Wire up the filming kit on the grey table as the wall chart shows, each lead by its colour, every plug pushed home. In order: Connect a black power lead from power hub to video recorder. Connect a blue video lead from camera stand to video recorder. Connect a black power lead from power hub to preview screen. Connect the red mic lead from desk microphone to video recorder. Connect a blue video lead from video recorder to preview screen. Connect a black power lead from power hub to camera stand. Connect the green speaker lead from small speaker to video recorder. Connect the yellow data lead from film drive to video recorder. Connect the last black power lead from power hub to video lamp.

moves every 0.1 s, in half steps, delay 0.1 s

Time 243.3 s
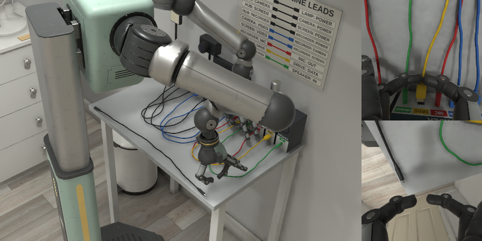C537 R534767530519598488587489549015t500483629i523603629m500515631r477601630e558664485 L557773611496599483433509574000t500511629i523409639m500494631r477410638e502666652

L497498504
hold
hold
L498498500
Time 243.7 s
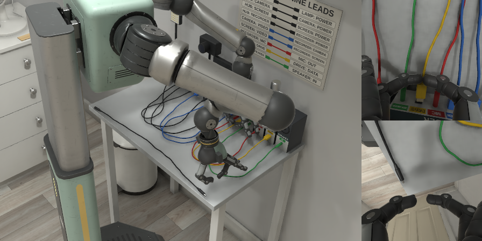C537 R534767530519598488587489549015t500483629i523603629m500515631r477601630e558664485 L557773611495598480432511572000t500511629i523409639m500494631r477410638e502666653

L500498500500498500500
L500498498
L502500500502498498500
L502500502
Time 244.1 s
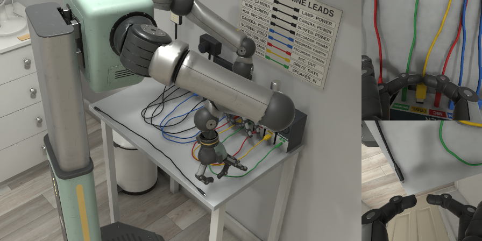C537 R534767530519598488587489549015t500483629i523603629m500515631r477601630e558664485 L558773611496598481431511572000t500511629i523409639m500494631r477410638e502666652

L501500504
L501502504
L501500504
L501498504
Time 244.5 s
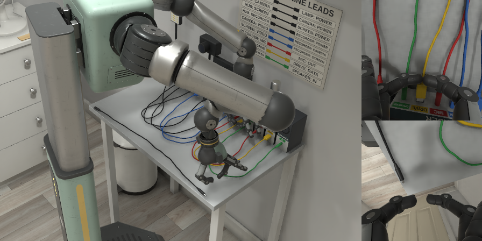C537 R534767530519598488587489549015t500483629i523603629m500515631r477601630e558664485 L559774611496598481431511571000t500511629i523409639m500494631r477410638e502667651

L501496504
hold
hold
hold
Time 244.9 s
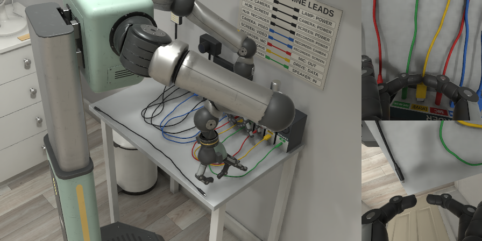C537 R534767530519598488587489549015t500483629i523603629m500515631r477601630e558664485 L559774611496598481431511572000t500511629i523409639m500494631r477410638e502667651

L501498506509498493500
L503498507518498487500
L503496507523500485500
L503496507521500485500
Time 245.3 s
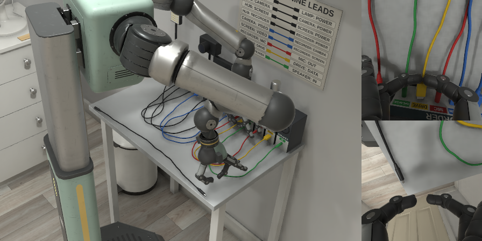C537 R534767530519598488587489549015t500483629i523603629m500515631r477601630e558664485 L560774612503600492431508572000t500511630i523409639m500494632r477410638e502666652

L505496509514500490500
L508496513
L511494518
L515496521
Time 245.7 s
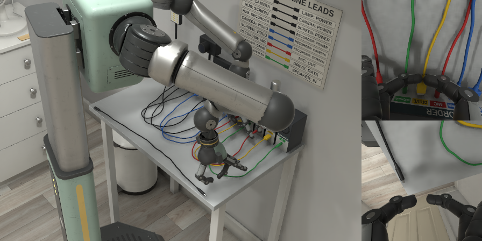C537 R533767530519598488587489549015t500483629i523603629m500515631r477601630e558664485 L560773613507600497432507573001t500512630i523409639m500494632r477410638e502665652

L520496524
L524498524500498498500
L524498526
L522498524
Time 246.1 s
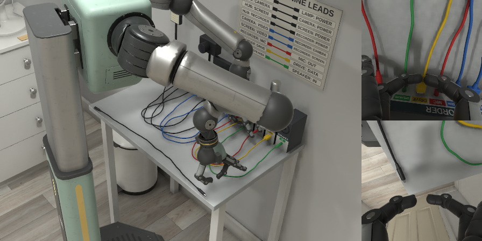C537 R533767529519598489587489549015t500483629i523603629m500515631r477601630e558664485 L561773614507600497432507573001t500512630i523409639m500494632r477410638e502665651

L509502509
L500502502
L494502497
L493502495
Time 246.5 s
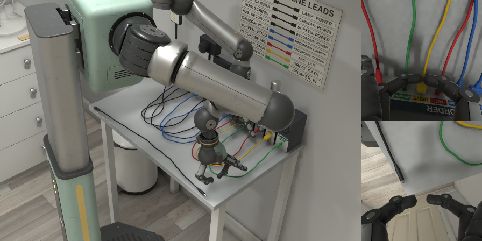C537 R534767530519598488587489549015t500483629i523603629m500515631r477601630e559664486 L561774614507600498431507572001t500512629i523409639m500494632r477410638e502666652

L493500495
hold
hold
hold
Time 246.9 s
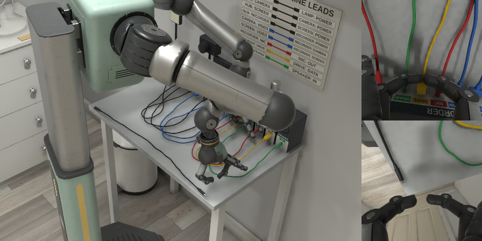C537 R534767530519598488587489549015t500483629i523603629m500515631r477601630e559664486 L561774613507600497431507572000t500512630i523409639m500494632r477410638e502666652

Li500496497m500503498
Lt500499500i500499499m500501500
L496498499t500501500i500499500m500499500
hold
Lt500502500m500498500
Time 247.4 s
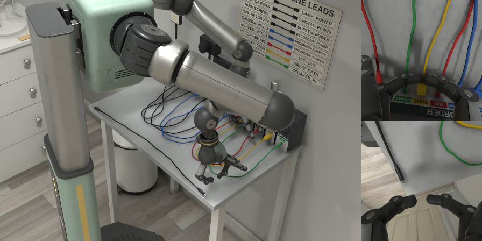C537 R534767530519598488587489549015t500483629i523603629m500515631r477601630e558664485 L561774613507600497431507572000t500512630i523410639m500494632r477410638e502666652

Lt500503500i500496497m500496500r500497498
Lt500506499i500493495m500493499r500493495
Lt500507500i500491493m500493499r500492494
Li500492494r500491494
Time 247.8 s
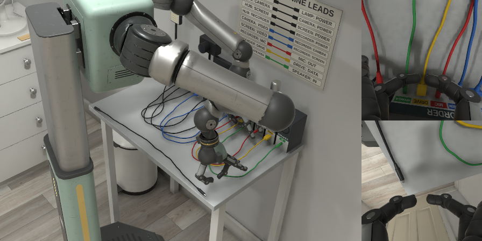C537 R534767530519598488587489549015t500483629i523603629m500515631r477601630e558664485 L561774613507600497431507572009t500515629i523405636m500489631r477406635e502666652

Lt500502500i500495495
L498496500i500497497r500496497
L494482497t500499500
L487464494i500498498r500499499
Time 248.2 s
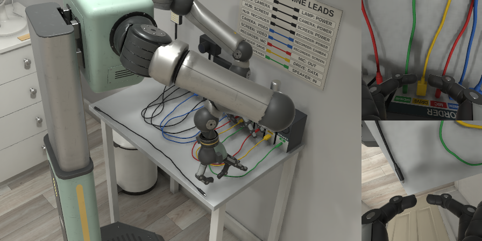C537 R534767530519598488587489549015t500483629i523603629m500515631r477601630e558664485 L561773612507600497431507572016t500518629i523399630m500485631r477399630e502665652

L468456495t500498500e496476528
L444454495500498500500e485474542
L418460507502486500500t500499500e468484558
L397466522504472501500e457490566
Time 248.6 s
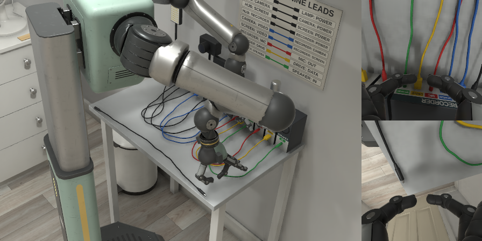C537 R534767530518598488587489549015t500483629i523603629m500515631r477601630e558664485 L554765611507600498431507572014t500517629i523398629m500485631r477398630e500661659

L389478533504462499500
L389484537504456499500
L388490539504454499500e449498553
L392494541506454499500e460480544
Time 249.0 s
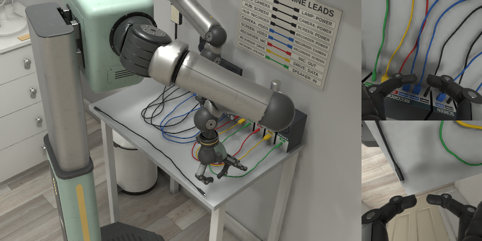C537 R534767530519598488587489549015t500483629i523603629m500515631r477601630e558664485 L528760619509600503412506547014t500517629i523398629m500485631r477398629e486660676

L392498543506454499500e457488540
L392500543506454499500e457488538
L389504547506454501500e457484538
L393504547506454499500e450494536
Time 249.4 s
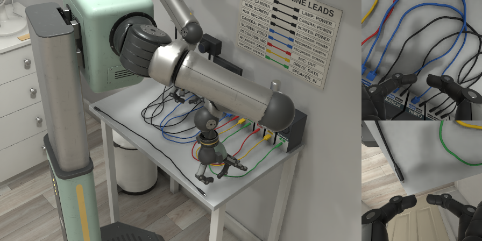C537 R534767530519598488587489549015t500483629i523603629m500515631r477601630e558664485 L505760629508599511401506515014t500517629i523398629m500485631r477398629e476657685

L393506547506454499500e437506538
L391508549506454499500e431506535
L395510550506454499500
L395512550506456499500
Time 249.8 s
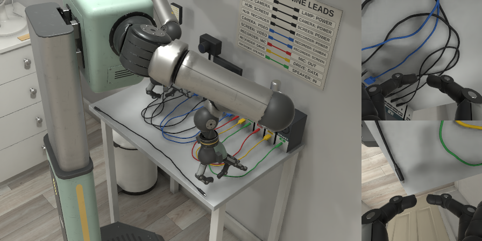C537 R534767530519598488587489549015t500483629i523603629m500515631r477601630e558664485 L481761641504598517402508480014t500517629i523398629m500485631r477398629e461658693

L401514547506458499500e400512528
L410516542504462499500e399506520
L430518533504470499500
L454516523504478499500
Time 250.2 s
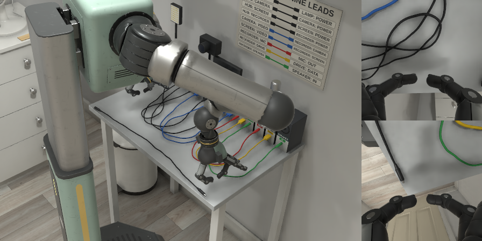C537 R533767530519598488587489549015t500483629i523603629m500515631r477601630e558664485 L461765651499598521413510451014t500517629i523398629m500485631r477398629e440659699

L478510511e467504503
hold
L500498498500500500500
L500498498
